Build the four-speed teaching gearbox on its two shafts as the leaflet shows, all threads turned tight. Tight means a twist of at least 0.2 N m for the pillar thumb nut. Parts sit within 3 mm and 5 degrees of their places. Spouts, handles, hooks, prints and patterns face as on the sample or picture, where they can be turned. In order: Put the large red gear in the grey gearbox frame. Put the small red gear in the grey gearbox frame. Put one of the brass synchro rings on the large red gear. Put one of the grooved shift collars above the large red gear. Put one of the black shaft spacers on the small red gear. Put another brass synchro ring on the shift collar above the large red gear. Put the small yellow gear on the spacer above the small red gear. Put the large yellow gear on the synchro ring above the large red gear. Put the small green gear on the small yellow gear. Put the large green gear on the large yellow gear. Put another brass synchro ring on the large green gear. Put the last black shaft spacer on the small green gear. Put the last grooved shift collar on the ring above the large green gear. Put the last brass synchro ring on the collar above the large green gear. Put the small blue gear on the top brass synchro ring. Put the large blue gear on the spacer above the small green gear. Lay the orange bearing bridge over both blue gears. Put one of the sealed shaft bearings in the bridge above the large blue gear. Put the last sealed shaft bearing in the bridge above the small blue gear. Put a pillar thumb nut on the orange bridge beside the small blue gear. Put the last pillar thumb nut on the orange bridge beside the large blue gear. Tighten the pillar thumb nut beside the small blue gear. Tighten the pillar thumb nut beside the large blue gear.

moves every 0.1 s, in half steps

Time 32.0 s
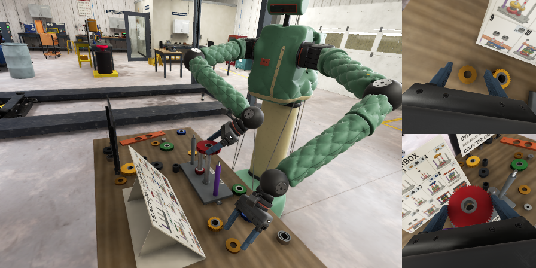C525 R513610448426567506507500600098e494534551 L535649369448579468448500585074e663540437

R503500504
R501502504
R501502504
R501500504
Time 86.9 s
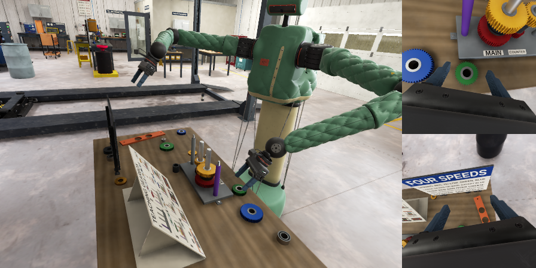C525 R415571539447579468448500585094e449511683 L551648439440579490484500599083e693538439

L504498499
hold
hold
L502510502
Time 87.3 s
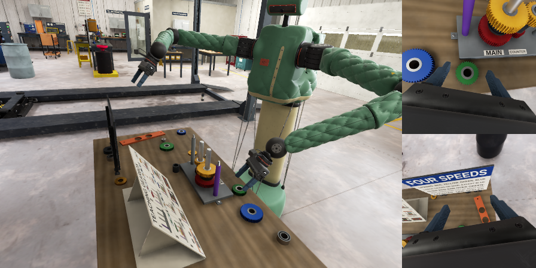C525 R415571539447579468448500585094e449511683 L551648439440579490484500599083e693538439

L500522502
L500534502
L500538502500500502500
L500532502e471518498
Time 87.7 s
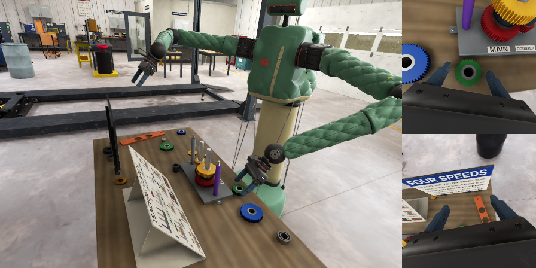C525 R415571539447579468448500585094e449511683 L551656439439579491484500599083e691543439

L502522502e475512497
L502510502
hold
hold
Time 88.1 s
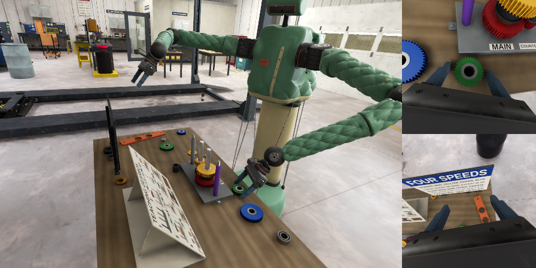C525 R415571539447579468448500585094e449511683 L551658439439579490484500599083e691545439

hold
L502498500500500500466
hold
hold
hold
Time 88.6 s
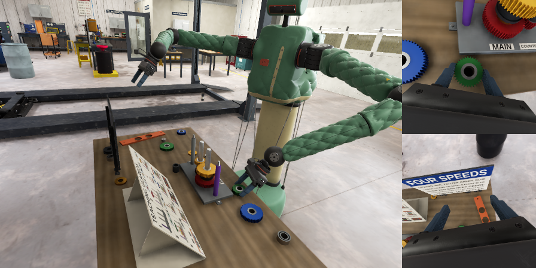C525 R415571539447579468448500585094e449511683 L551658439439579491484500599061e690545439

hold
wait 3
L503486504
L501470504
L496440503
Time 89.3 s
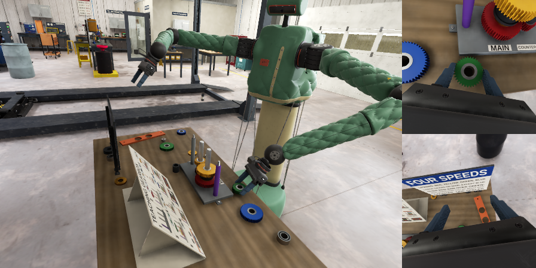C525 R415571539447579468448500585094e449511683 L551655439439579490484500599061e691543439

L493412507e493450493
L484398514500502500500e487442492
L471392520e477444491
L461394526500502498500e464448491
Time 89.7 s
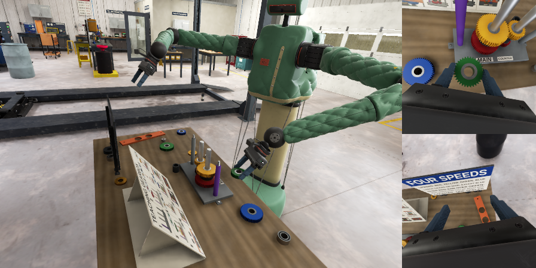C525 R415571539447579468448500585094e449511683 L546634442439579491485500599061e692533438

L454396531501502496500e454450490
L446402534e444452490
R502498502 L441410537500500500500e440466490
L433412540498500502500e436470493
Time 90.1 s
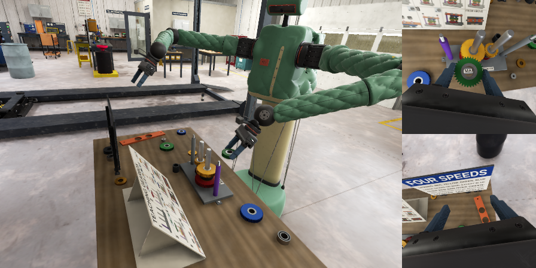C525 R415571539447579468448500585094e449511683 L534615449441580491486500599061e684522437

Re497496482 L430422545e424474493
Re497496482 L420434546498500502500e410480495
L415446545e403486498
L419466542501500504500e405496500
